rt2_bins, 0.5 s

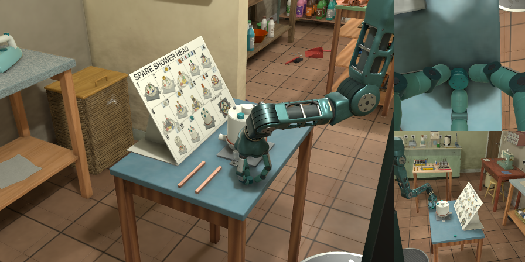R 409 -45 18, 0 0 -100, -17 99 0, 24, tips 0 -20 152, 18 10 152, -17 10 152. Base. Camera 725 985 766, -13 -87 -48, -99 17 -2

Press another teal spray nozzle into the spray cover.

0 128 128 128 128 128 128 250 128 137 125 117 122 123 139 121 122 128 128 128
